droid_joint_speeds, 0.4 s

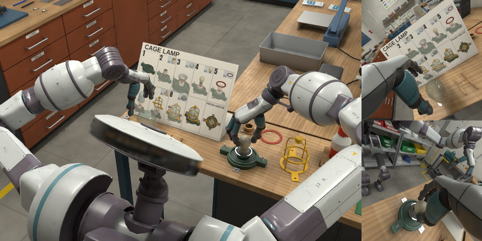R joints 152 34 -119 91 -30 69 98, 708 -58 95, -1 0 -100, -49 87 0, 37, tips 19 30 153, 35 87 154, 9 88 154. L joints 110 74 -53 121 71 -84 44, 678 358 145, 1 0 -100, -100 1 -1, 103, tips 21 4 154, 34 -119 155, 9 -119 154. Torso joints 299. Base. Camera -391 -361 1021, 71 36 -60, 45 -89 -1

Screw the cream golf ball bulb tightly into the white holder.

[0.03, -0.02, 0.05, -0.07, 0.03, 0.13, -0.04, 0.62, 0.002, -0.016, 0.000, 0.000, 0.014, 0.000, 0.000, 0.014, 0.001, 0.00, 0.00, 0.00, 0.00, 0.00, 0.00, 0.00, 0.14, 0.000, 0.000, 0.000, 0.000, 0.000, 0.000, 0.000, 0.000, 0.000, 0.000, 0.000, 0.000, 0.000]
